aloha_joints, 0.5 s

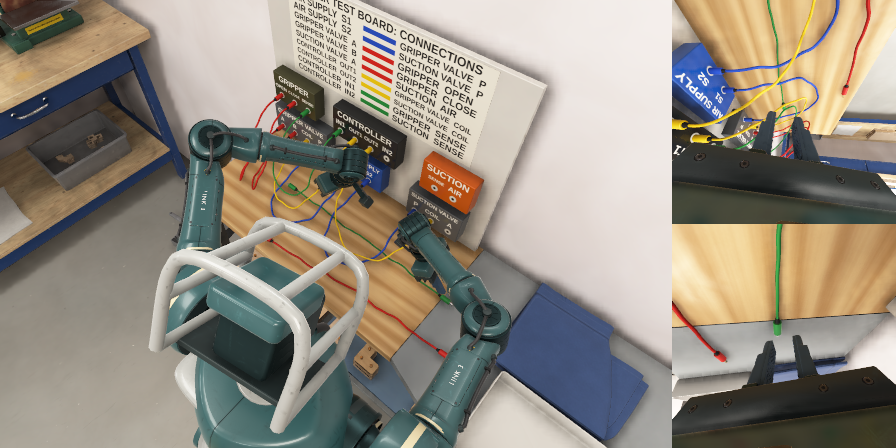R joints 86 -1 -103 62 -106 101 -38, 531 -55 60, 11 -49 -86, 98 20 1, 25. L joints 120 40 -124 100 86 -92 125, 503 304 195, 15 49 -86, -95 30 0, 24. Torso joints 406. Base. Camera -76 -231 1105, 44 39 -81, 65 -76 -1
[2.102, 0.692, -2.158, 1.737, 1.499, -1.604, 2.190, 0.22, 1.508, -0.015, -1.797, 1.088, -1.852, 1.755, -0.658, 0.23, 0.406, 0.000, 0.000, 0.000]

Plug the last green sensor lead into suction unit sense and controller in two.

[2.100, 0.690, -2.157, 1.742, 1.509, -1.618, 2.224, 0.22, 1.484, 0.001, -1.805, 1.090, -1.856, 1.738, -0.641, 0.23, 0.406, 0.000, 0.000, 0.000]
